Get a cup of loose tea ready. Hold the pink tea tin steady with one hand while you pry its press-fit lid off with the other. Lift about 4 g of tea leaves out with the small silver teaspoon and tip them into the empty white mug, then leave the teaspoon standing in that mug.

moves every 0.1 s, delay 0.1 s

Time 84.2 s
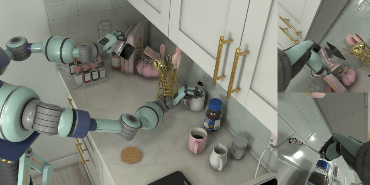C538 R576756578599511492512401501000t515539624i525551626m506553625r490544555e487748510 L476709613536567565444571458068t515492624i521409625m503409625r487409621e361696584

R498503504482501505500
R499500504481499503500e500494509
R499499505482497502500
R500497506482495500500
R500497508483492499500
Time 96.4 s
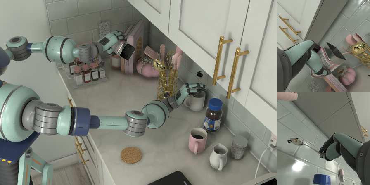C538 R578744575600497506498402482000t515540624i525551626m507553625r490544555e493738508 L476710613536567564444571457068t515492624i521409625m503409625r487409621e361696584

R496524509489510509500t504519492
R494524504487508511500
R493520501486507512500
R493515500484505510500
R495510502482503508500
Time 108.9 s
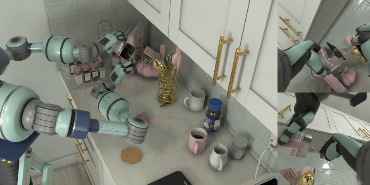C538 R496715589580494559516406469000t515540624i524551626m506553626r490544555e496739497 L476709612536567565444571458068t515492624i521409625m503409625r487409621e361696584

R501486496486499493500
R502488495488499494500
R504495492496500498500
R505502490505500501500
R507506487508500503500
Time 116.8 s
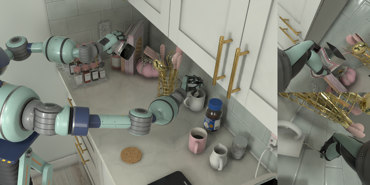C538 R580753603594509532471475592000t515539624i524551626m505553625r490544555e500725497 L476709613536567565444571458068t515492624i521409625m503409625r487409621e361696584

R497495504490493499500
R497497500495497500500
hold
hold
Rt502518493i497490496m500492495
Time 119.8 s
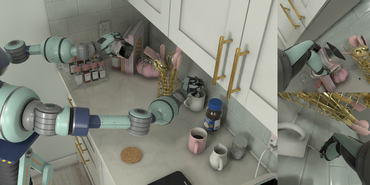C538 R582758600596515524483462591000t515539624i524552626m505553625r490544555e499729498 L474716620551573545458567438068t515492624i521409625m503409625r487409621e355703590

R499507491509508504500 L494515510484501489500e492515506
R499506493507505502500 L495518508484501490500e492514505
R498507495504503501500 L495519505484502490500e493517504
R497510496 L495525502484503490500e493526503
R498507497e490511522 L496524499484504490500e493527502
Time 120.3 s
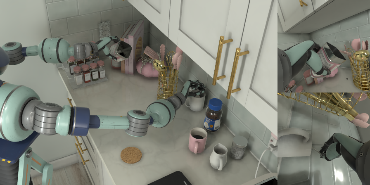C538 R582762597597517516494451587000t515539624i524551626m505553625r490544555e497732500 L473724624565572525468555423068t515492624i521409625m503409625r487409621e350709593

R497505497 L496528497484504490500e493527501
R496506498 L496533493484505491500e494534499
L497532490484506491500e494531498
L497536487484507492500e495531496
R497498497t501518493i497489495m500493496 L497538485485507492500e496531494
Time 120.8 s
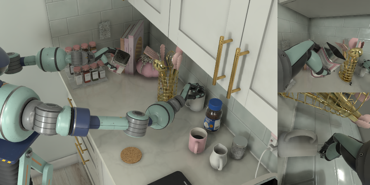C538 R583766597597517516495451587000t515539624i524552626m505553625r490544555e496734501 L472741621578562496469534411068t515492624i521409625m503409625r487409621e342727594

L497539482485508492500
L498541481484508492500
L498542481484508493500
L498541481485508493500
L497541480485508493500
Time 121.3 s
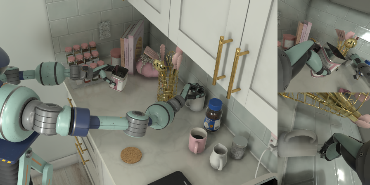C538 R583766597597517516495451587000t514540624i524551625m505554625r490544555e496734501 L472762612584546470460514410068t515492624i521409625m503409625r487409621e339743589

L497538481486507493500
L498530484489506495500
L498523487493504497500
L499517491496502498500
L499516492
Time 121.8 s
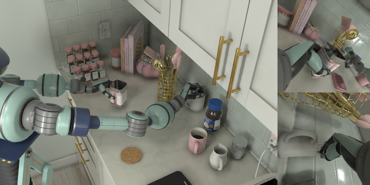C538 R583766597597517516495451587000t514540624i524551625m505554625r490544555e496734501 L471777605583530454451501413068t515492624i521409625m503409625r487409621e340749586

L498513494499501500500
L498512496
L498510496
L498509495
L498506495
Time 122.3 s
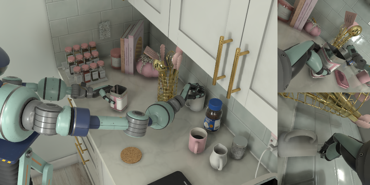C538 R583766597597517516495451587000t514540624i524551625m505554625r490544555e496734501 L471784605583529453450500413068t515492624i520409625m503409625r487409621e341750584

L499504495
hold
hold
L498500495
Rt503518493m500492496
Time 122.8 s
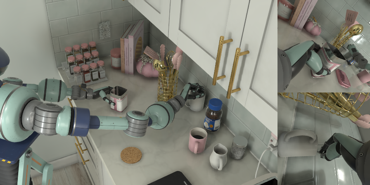C538 R582766597597517516495451587000t514540624i524551625m505554625r490544555e496734501 L471786605583529453450501413068t515492624i521409625m503409625r487409621e342751584

hold
R498498497
hold
R498498498
hold
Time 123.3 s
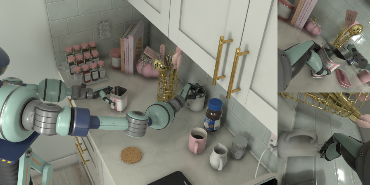C538 R583766597597517516495451587000t515539624i524551625m506553625r490544555e496734501 L471786605583529453450501413068t515492624i521409625m503409625r487409621e342751584

hold
hold
hold
hold
hold
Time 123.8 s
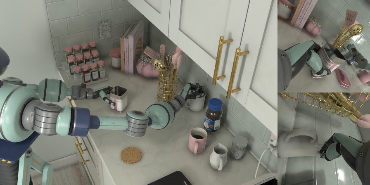C538 R583766597597517516495451587000t515539624i524551625m506553625r490544555e496734502 L471786605583529453450501413068t515492624i521409625m503409625r487409621e342751584

hold
hold
hold
hold
hold
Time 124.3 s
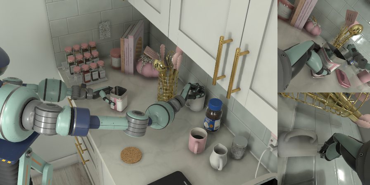C538 R583766597597517516495451587000t515539624i524551625m506553625r490544555e496734502 L471786605583529453450501413068t515492624i521409625m503409625r487409621e342751584

Rt503516494i497491496m500493497 Lt501473496i500515500m501508499
Rt501507498i499496499m500497499 Lt500489499i500506500m500503500r500502500
Rt500499500i501500500m499500500 Lt500501500i500499500m499500500r500499500
Ri500501500m499500500 Lm500499500
Rm500501500 L498500495i500499500m500499500r500499500
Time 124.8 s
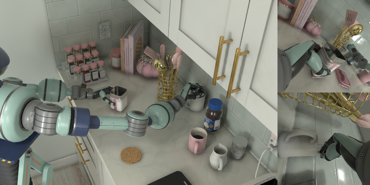C538 R583766597597517516495451587000t515538625i525552626m506554626r490544555e496734502 L471786605583529453450500413071t515494624i521408625m503408625r487408621e342751584

Rt500500499i499501500 Lt500499500i500499500m500499500r500499500
Rt500498499i500502499m500503499 Lt500501500i500498500m500498500r500497500
Rt500494499i500507499m500506499r500499502 Lt500506500i500494500m500494500r500494500
Rt500491500i500511500m500509500r500498506 Lt500513499i500491500m500491500r500492500
Rt500489501i500513501m500511501r500497506 Lt500513500m501489500r500491500
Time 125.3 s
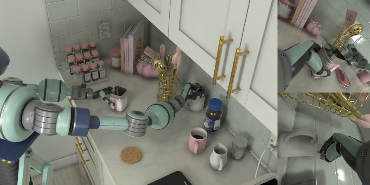C538 R583766597597517516495451587006t515535624i524555625m506557625r490543556e496734502 L471786605583529453450500413076t515496624i521404625m503405625r487405621e342751584

Ri500510501m500509501r500498507 Lt500511499i500494499r500491500
Ri500506500m500505500r500499505 Lt500507499
hold
Rr500500502
hold
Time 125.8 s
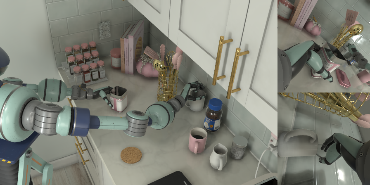C538 R583766597597517516495451587030t514524625i524569625m506569625r490540565e496734502 L471786605583529453450500413096t515512623i521395624m504394625r487393621e342751584

hold
hold
hold
hold
hold
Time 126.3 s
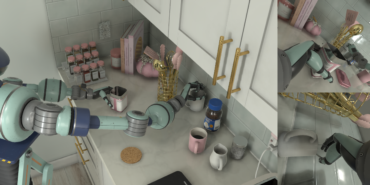C538 R583766597597517516495451587030t514524625i524569625m506569625r490540566e496734502 L471786605583529453450500413096t515513623i521395624m504394625r487393621e342751584

hold
hold
hold
hold
hold
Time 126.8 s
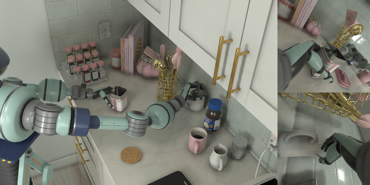C538 R583766597597517516495451587030t514524625i524569625m506569625r490540566e496734502 L471786605583529453450500413096t515513623i521395624m504394625r487393621e342751584

hold
R497498497
R494498497
R489497496
R482495495 L494498497
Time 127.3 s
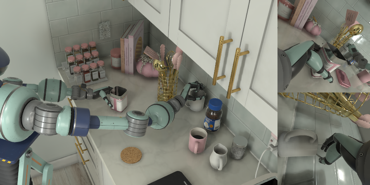C538 R582766597597517516495451587030t514524625i524569625m506569625r490540566e496734501 L471786605583529453450500413096t515513623i521395624m504394625r487393621e342751584

R475493493 L489496500
R472487485 L479493506
R472480476500501500500 L470489512
R476473469 L464480516
R479471467 L462470517
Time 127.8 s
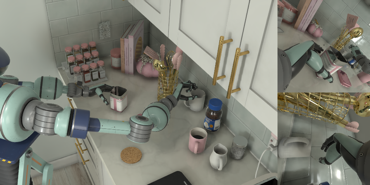C538 R570760591597518515495451587030t514524625i524569625m506569625r490540566e501728483 L462782610583529453451500413096t515513623i521395624m504394625r487393621e330747590

R484474469 L468466513500500500500
R488478474 L475466510
R492484481 L484474504
R495490488 L490482502
R497495493500500501500 L495491498
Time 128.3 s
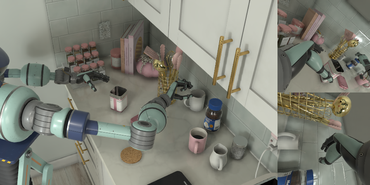C538 R563748578597517515495451587030t514524625i524569625m506569625r490540566e502720470 L449767617583530453451500413096t515513623i521395624m504394625r487393621e317736597

hold
hold
hold
L500500496
hold
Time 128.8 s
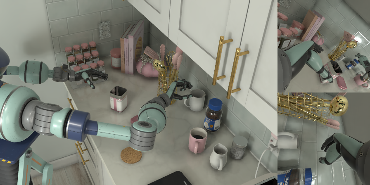C538 R562748577597518515496451587030t514524625i524569625m506569625r490540566e502720469 L448765618583529453451500413096t515513623i521395624m504394625r487393621e317735598

hold
L500501496
hold
L500500496
hold
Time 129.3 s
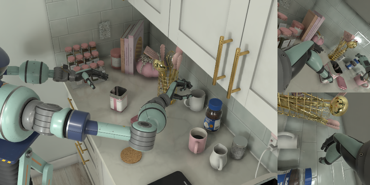C538 R562748577597518515496451587030t514524625i524569625m506569625r490540566e502720469 L448765618583529453451500413096t515513623i521395624m504394625r487393621e317735598

hold
hold
hold
hold
hold
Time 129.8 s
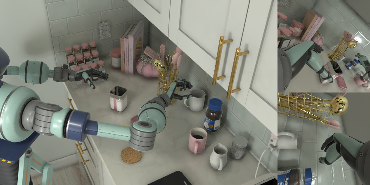C538 R562748577597518515496451587030t514524625i524569625m506569625r490540566e502720469 L449765618583529453451500413096t515513623i521395624m504394625r487393621e317735598

hold
hold
hold
hold
hold
hold
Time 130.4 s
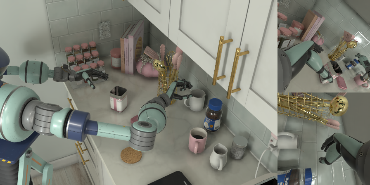C538 R562748577597518515496451587030t514524625i524569625m506569625r490540566e502720469 L449765618583529453451500413096t515513623i521395624m504394625r487393621e317735598

hold
hold
hold
hold
hold
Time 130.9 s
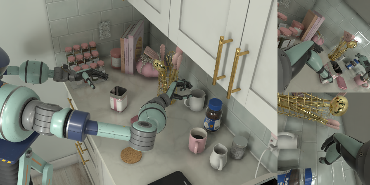C538 R562748577597518515496451587030t514524625i524569625m506569625r490540566e502720469 L449765618583529453451500413096t515513623i521395624m504394625r487393621e317735598

hold
hold
hold
hold
hold
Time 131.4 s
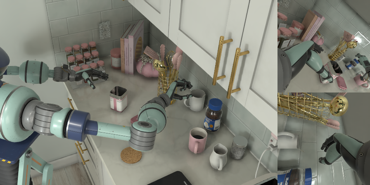C538 R562748577597518515496451587030t514524625i524569625m506569625r490540566e502720469 L449765618583529453451500413096t515513623i521395624m504394625r487393621e317735598

done
